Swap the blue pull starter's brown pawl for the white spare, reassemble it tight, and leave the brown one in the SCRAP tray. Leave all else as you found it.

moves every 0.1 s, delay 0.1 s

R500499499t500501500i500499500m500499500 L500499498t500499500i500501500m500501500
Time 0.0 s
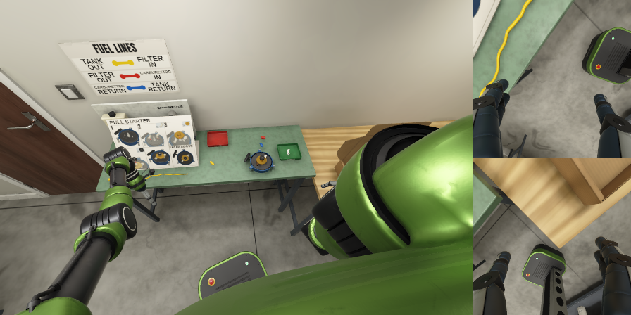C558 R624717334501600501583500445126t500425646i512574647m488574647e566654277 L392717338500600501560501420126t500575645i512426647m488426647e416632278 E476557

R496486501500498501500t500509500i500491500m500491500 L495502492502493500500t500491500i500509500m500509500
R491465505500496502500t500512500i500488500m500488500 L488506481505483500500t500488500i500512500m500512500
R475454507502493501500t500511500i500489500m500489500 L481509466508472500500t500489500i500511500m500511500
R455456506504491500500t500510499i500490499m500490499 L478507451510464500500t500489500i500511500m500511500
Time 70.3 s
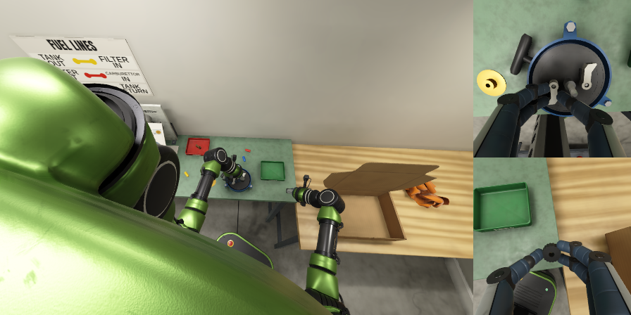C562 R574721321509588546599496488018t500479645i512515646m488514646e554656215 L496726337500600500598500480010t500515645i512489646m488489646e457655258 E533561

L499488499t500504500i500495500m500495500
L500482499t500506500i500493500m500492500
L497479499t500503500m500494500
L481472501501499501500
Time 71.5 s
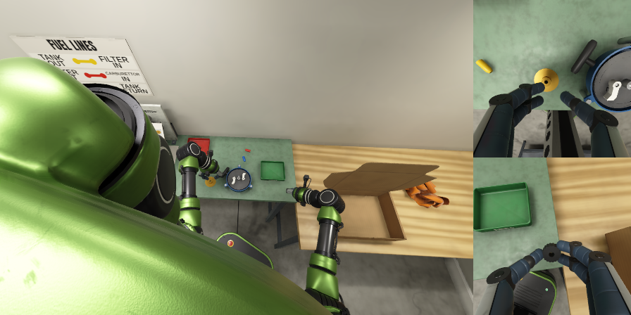C562 R574721321509588546599496488018t500479645i512515646m488514646e554656215 L468722340498600501599502484024t500521645i512480646m488480646e462655258 E533561

L497514498
hold
hold
hold
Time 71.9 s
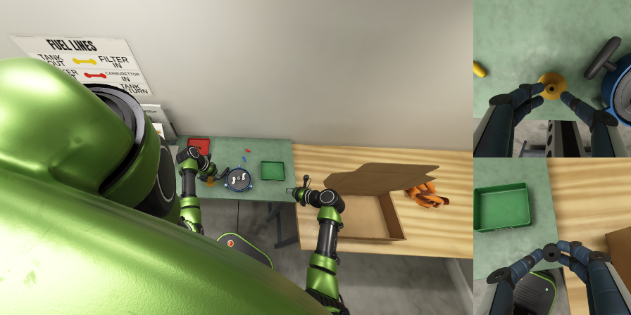C562 R573721321509588546599496488018t500479645i512515646m488514646e554656214 L466729340497600500599503485024t500521645i512480646m488480646e462655259 E533561

hold
L500505499
L499510499501500500500
L499515499
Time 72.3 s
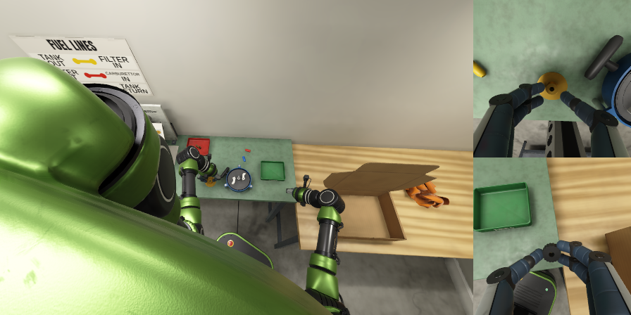C562 R574721321509588546599496488018t500479645i512515646m488514646e554656215 L466730340496600500599504485024t500521645i512480646m488480646e462655259 E533561

L499515499
L500511499
L500506500
hold
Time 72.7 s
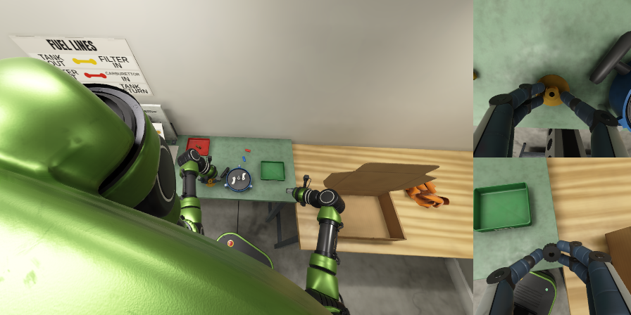C562 R574720321509588546599496488018t500479645i512515646m488514646e554656215 L466734340496600501599504485024t500521645i512480646m488480646e462655260 E533561

Lt500500501
hold
hold
Lt500496500i500505500m500504500
hold
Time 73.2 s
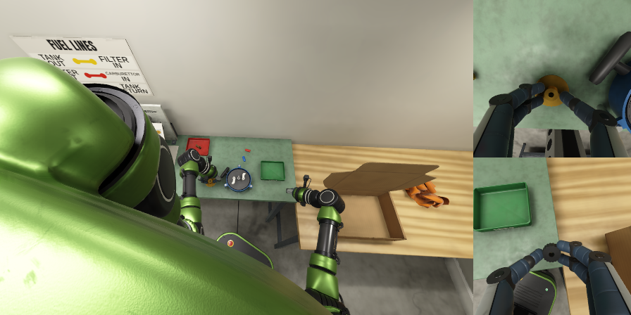C562 R573721321509588546599496488018t500479645i512515646m488514646e553656215 L466734341497600501599503485023t500520645i512480646m488480646e462655260 E533561

Lt500496500m500504500
Lt500496500i500505500m500505500
L499500499i500505500
Lt500501500i500501500m500505500
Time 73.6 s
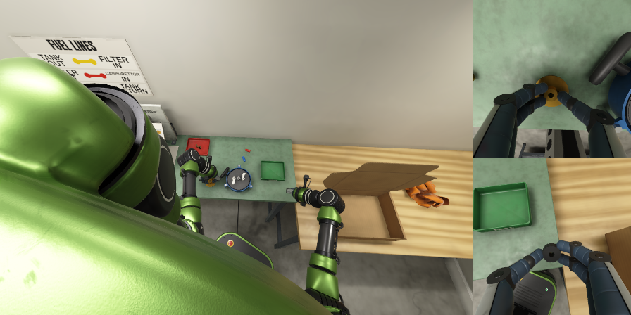C562 R573721321509588546599496488018t500479645i512515646m488514646e553656215 L466734341497600501599503485014t500516645i512485647m488485647e462655260 E533561

Lt500499499i500501499m500501499
Lt500495498i500504498m500503498
Lt500492497i500506498m500504498
Lt500492497i500506498m500505498
Lt500493498
